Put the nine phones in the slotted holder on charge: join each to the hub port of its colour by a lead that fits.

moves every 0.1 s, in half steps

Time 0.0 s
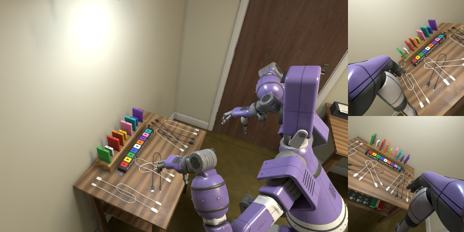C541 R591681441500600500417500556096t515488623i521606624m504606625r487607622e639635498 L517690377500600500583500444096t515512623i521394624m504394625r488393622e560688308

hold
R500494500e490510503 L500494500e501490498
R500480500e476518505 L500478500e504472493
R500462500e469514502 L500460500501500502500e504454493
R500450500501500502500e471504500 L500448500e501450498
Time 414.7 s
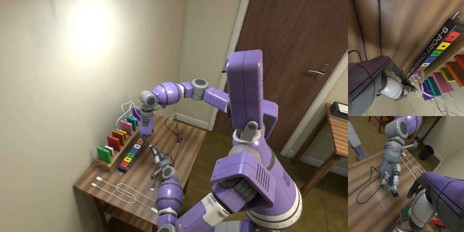C541 R485714451504595532489533406016t517525606i517569608m507543574r490541565e548662491 L493730440456473586495405468000t516451622i523437628m505460619r490456555e516709320

L501500502499496498500t503477487i497525490m500502499
L502498501500488492500
L505494503500478484500t504478487m500503498
L505492505497468476500t504477486i492523490
L506490507496458470500t504476486
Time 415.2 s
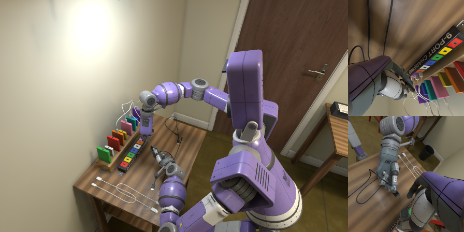C541 R485714451504594532489533406016t517525606i517569608m507543574r490541565e548662491 L493729441442479579490406468000t515449621i527440627m505461618r490456555e517712324

L507490509497452466500t505474484i492525489m500504497
L506490507497452466500t506471482i492527488m499505497
L504488507497454468500
L502490506496462472500
L502494506496470478500t506471481i493529487m499506497
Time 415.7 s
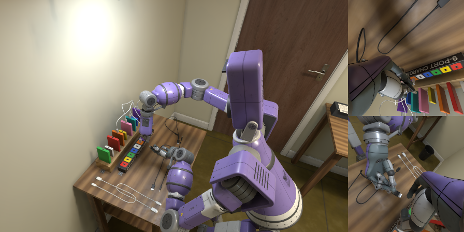C541 R485714451504594532489533406016t517525606i517569608m507543574r490541565e548662491 L493727441414502551477410464000t515449621i525438627m505461618r490456555e520721341

L501496504499480488500
L501498502500490494500
hold
hold
hold
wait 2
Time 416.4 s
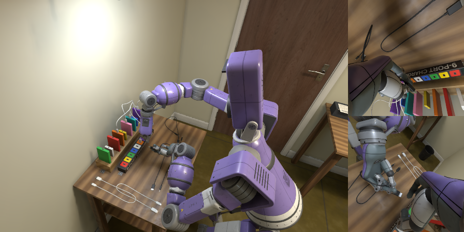C541 R485714451504595532489533406016t517525606i517569608m507543574r490541565e548662491 L493727442410508543475411462000t515449621i526439627m505462618r490456555e521722346

hold
R515506517496506501500
R531514537493514504500
R553524562487524506500
R567530575483530507500 L501496502
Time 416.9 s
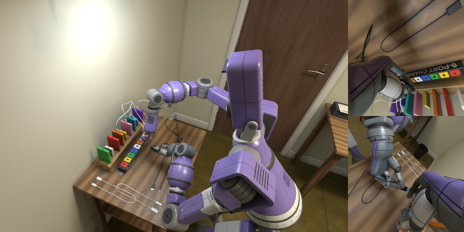C541 R493718459504596526477526406016t517525606i517569608m507543574r490541565e556664499 L493727441410508543474411462000t515449621i526439627m505462618r490456555e521722346

R578534586480536510500e625522581 L500486500
R581534589480536510500 L500478500499498498500
R584536593479538508500 L500482500503496489500
R584536591479536508500 L501492502506492476500
R581536587479536508500 L501502502509488464500
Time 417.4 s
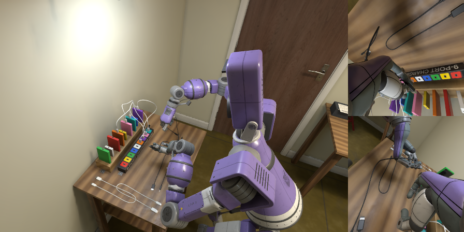C541 R513727481502600507447507416016t517525606i517569608m507543574r490541565e590670515 L493724442410517540466415459000t515449621i526439627m505462618r490456555e520722349

R577534582482534509500 L499508504510484456500
R560528566485526506500 L499512504511482451500
R543520550491518505500 L497512505512482447500
R522512527494510502500 L497514503513480444500e517510522
R509504510 L497514503513480442500
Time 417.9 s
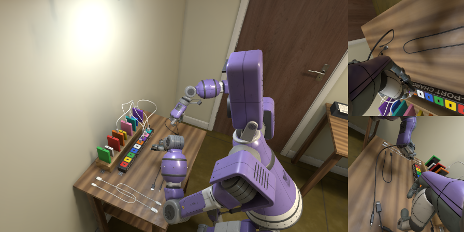C541 R525732493497600497432496426016t517525606i517569608m507543574r490541565e612670517 L493729442420552530441442443000t515449621i526439627m505462618r490456555e522723354

L497516503513482444500
L495514504513482444500e502500506
L497516503513480444500e494496500
L494514502514480446500e496498501
L494516502514482446500e496498495
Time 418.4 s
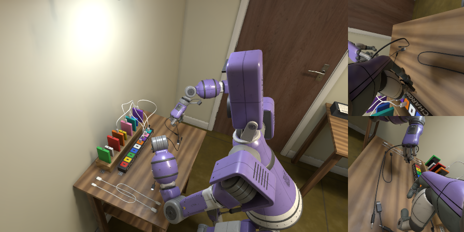C541 R525732493498600497432497426016t517525606i517569608m507543574r490541565e612670517 L493734443449582527433482428000t515449621i526439627m505462618r490456555e523724356

L494516502513482444500e493496491
L492518500513480444500e499500496
L492518500513480444500e506506500
L494518502514482446500e502500493
L494520502514482446500e502500491
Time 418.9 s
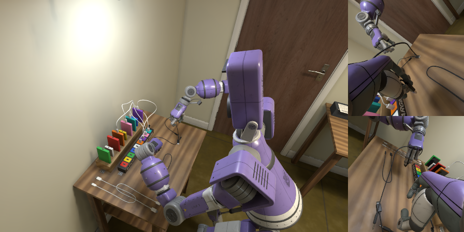C541 R525732494498600498432497426016t517525606i517569608m507543574r490541565e612670517 L493738443489594533447522418000t515449621i526439627m505462618r490456555e523724355

L494522500514482446500
L494526500514482446500e510508499
L494528500510484456500e504504493
L495534497508486460500e505506495
L498536499507488467500e511508501
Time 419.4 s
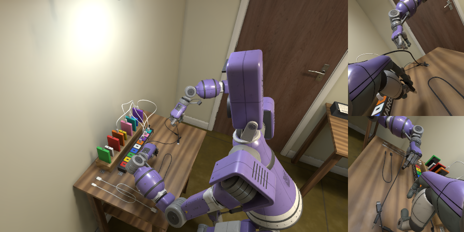C541 R525732493498600498432497426016t517525606i517569608m507543574r490541565e612670517 L493746444522588543474547416000t515449621i526439627m505462618r490456555e525725354

L498536501507490473500e508506500
L498538499507490473500e501500498
L497540497506492476500e502502501
L498536499506492476500e507504509
L498532501504492478500t506471482i493527489r500501500
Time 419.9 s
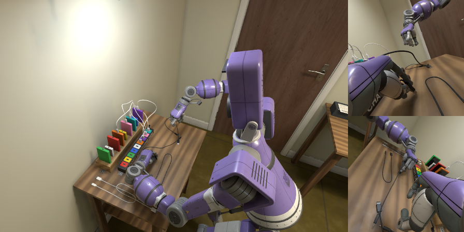C541 R525732493498600498432497426016t517525606i517569608m507543574r490541565e612670517 L493754444538578550493556418000t515449621i526439627m505462618r490456555e526726355

L498520501503494487500t504484490i495519492m500495501r500502503
L500508500t501511501i498499498m502480505r500501505
L502504499500500500500t500532504i497489498m502464507r500502509
Lt499536504i497485498m501467507r500502508
Li498487498m500474504r500501505
